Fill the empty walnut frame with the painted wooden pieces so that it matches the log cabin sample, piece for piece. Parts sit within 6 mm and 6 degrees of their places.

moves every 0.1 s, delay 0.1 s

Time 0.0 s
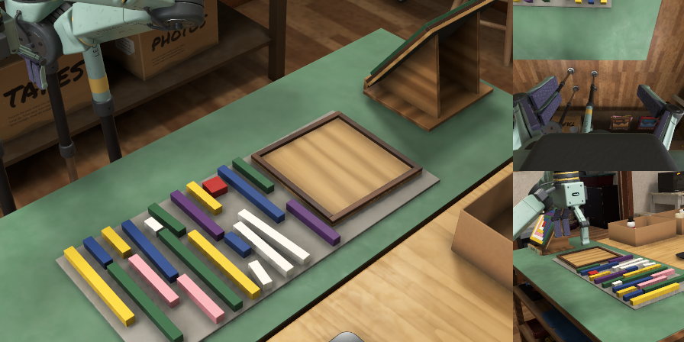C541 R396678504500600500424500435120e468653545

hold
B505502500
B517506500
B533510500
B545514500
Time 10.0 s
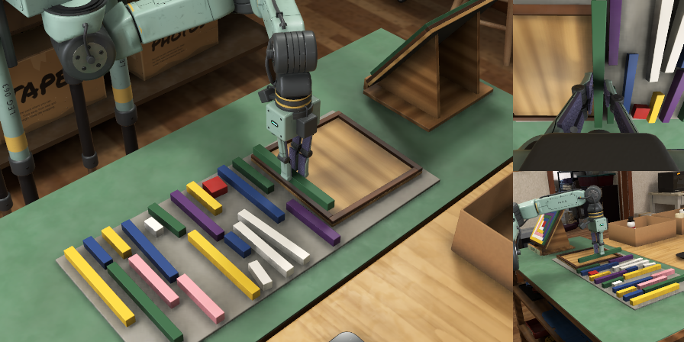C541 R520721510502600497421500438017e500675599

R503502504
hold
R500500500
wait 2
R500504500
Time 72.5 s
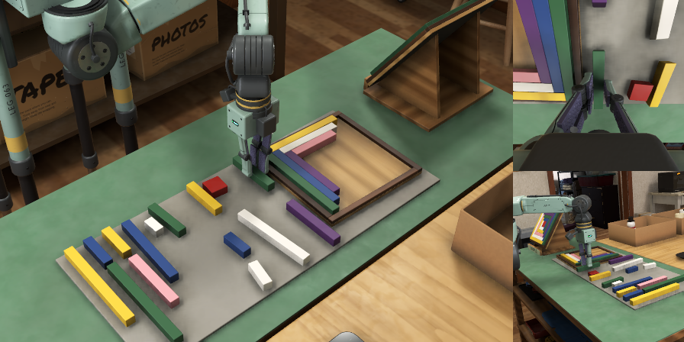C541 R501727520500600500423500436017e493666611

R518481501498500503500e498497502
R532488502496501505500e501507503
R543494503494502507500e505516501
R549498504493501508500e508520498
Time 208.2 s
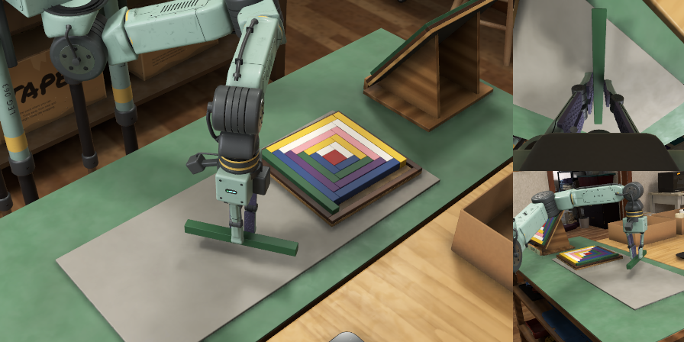C541 R498719470500600499475499403017e502666561

R549500532501479500500
R549500532501479499500
R548500532500480499500e500501522
R547500532500480500500e499499520
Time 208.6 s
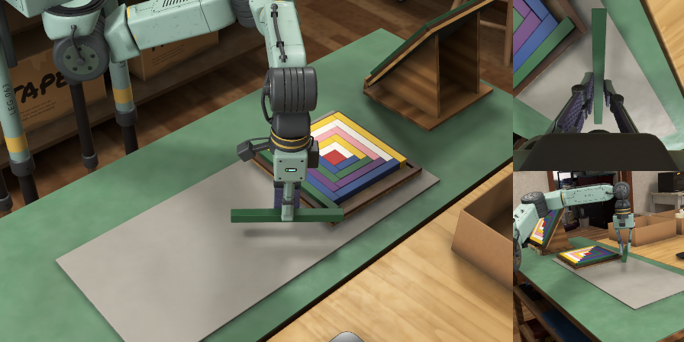C541 R518719483500600500505500400017e503666572

R547500531500480500500e499500516
R548500532500479499500e500502512
R548501532500480499500e500503510
R547502531500481499500e500503507
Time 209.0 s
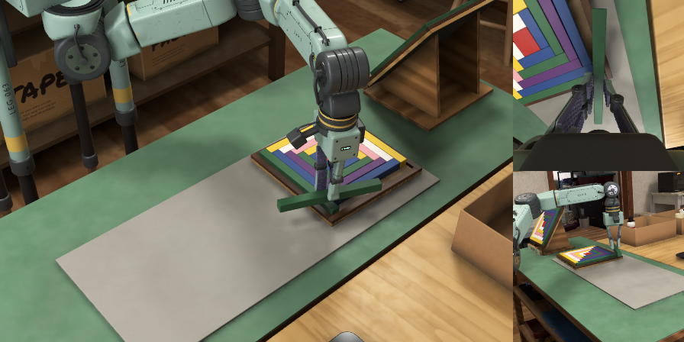C541 R538719496499600500534500406017e502666579

R543504528500482500500e501505503
R535505523500485499500e501503501
R524504516501489499500
R516502510501493499500
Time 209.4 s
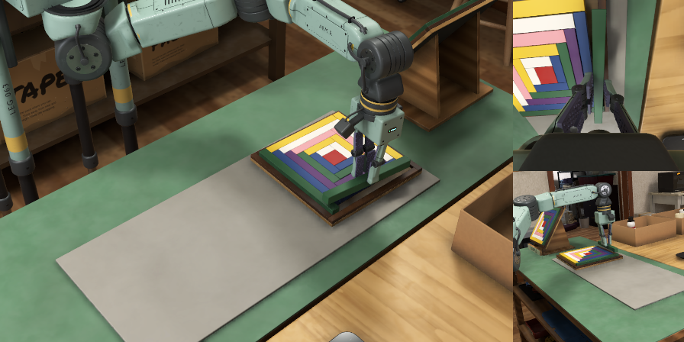C541 R556721508499600499556500417017e503668581

R507501504
hold
hold
hold
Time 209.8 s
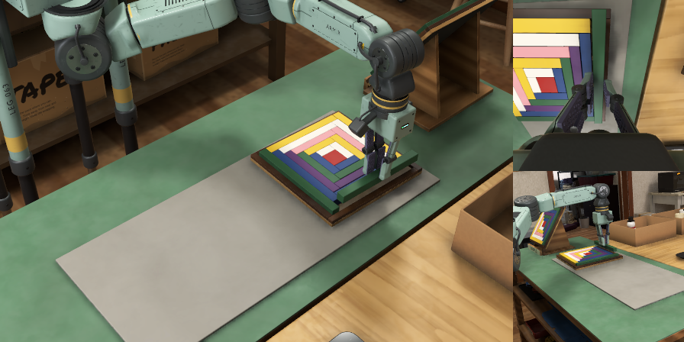C541 R560721511500600500561500421017e503669580

hold
R501507500
R500512500499499500500
R497511500
R495504500500500500500
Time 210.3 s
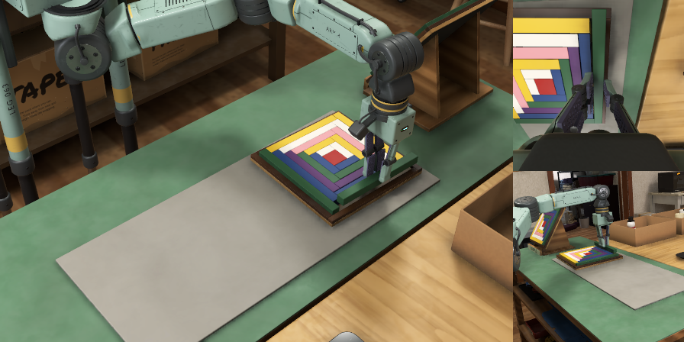C541 R560724511500600499562500421017e503670581

R496501500
R498502500
R499504500
R500505500
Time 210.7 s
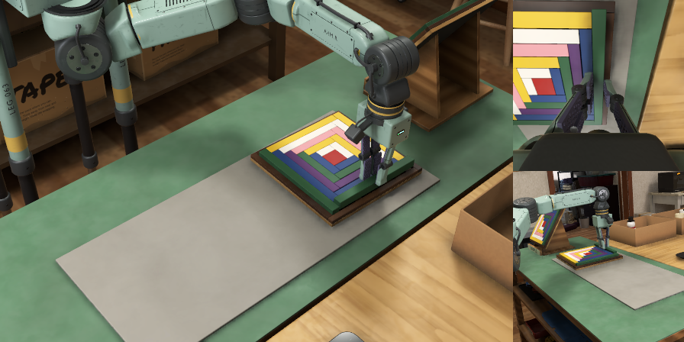C541 R559725511500600500562500421017e503671582

hold
R501501500
hold
R500500500500500500510
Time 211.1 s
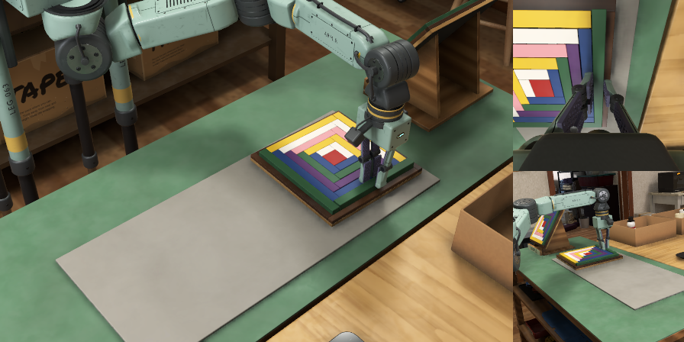C541 R559727511500600500562500421017e503671582

R500500500500500500507
hold
hold
R500498500
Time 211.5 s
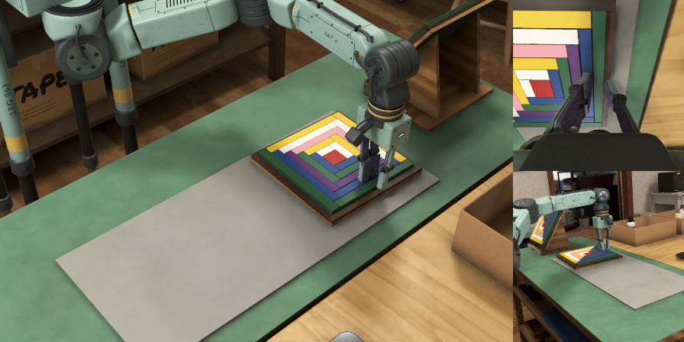C541 R559727511500600500562500421024e503671582

R500492500
R498483501500500500540
R491475506500500500540e495485507
R483471511500500500540e492481516
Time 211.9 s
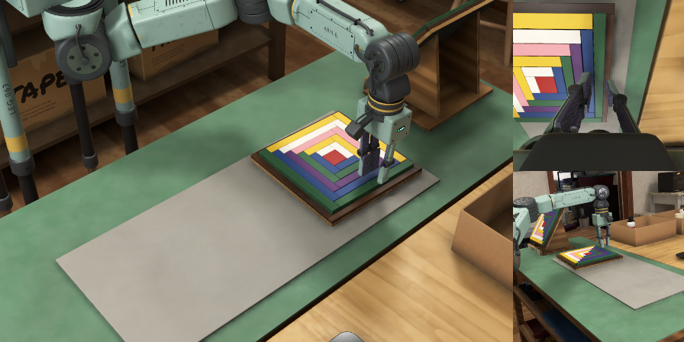C541 R558722511500600500562500421027e503670582

R477466515500500500540e489478522
R475463517500500500540e488478523
R474462518500500501540e486479523
R474461517500500501534e485479521
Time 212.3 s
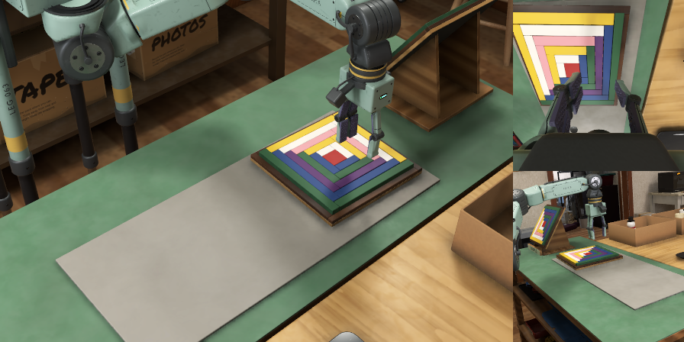C541 R548706518501600499562499421065e497659592

R475464516
R478469513
R484478510
R490485507
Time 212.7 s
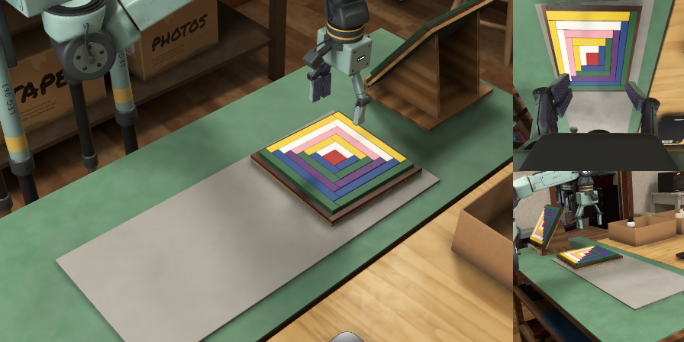C541 R539693524501600499562499421090e492653599

R494492504
R497496502
hold
hold
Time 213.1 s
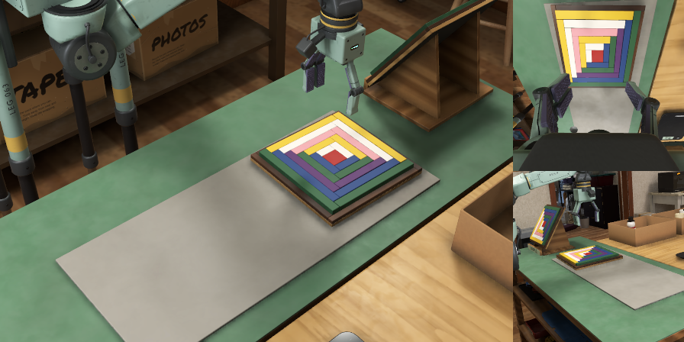C541 R537691525500600500561500421090e491652600

hold
hold
hold
hold
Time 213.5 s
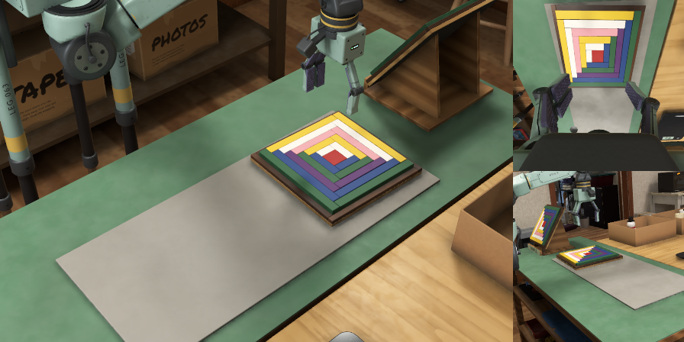C541 R537691525500600500562500421090e491652600

hold
hold
hold
hold
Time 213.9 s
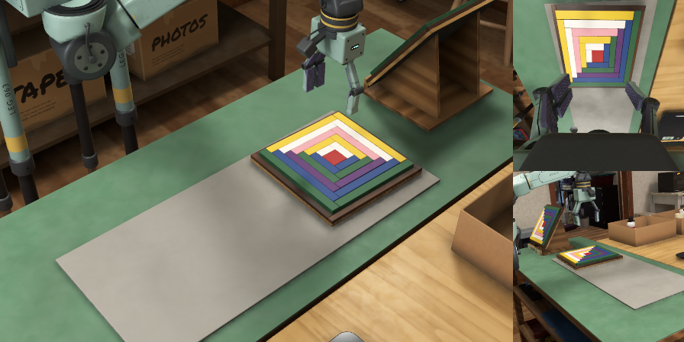C541 R537691525500600500562500421090e491652600

done
